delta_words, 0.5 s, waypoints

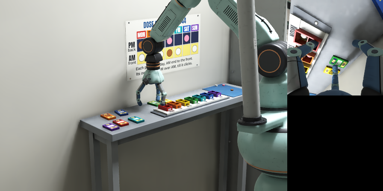R 34 536 1759, 0 100 0, -63 0 77, 100, tips 0 -58 146, 50 29 146, -50 29 147. Base. Camera 1416, 0 28 96, 100 2 0

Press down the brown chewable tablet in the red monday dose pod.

R right 1 up 8 away 3 tipaway 0 open 1t500500500i500500500m500500500 B500500500
